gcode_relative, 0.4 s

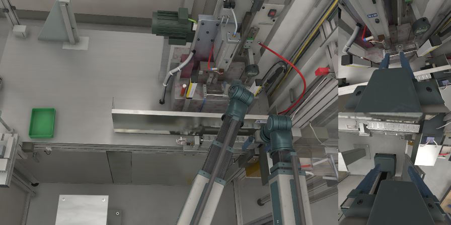R 483 -185 1220, 0 0 -100, -3 -100 0, 80. L 739 -87 1281, 66 -8 -74, -13 -99 0, 29. Camera 32 284 2409, 45 -9 -89, 0 -100 10

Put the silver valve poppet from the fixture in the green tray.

T1 G91 G1 X0.2 Y-0.3 Z-0.1
T2 G91 G1 X39.0 Y-34.1 Z7.7 A-0.4 B-2.3 C-0.9 S29.0
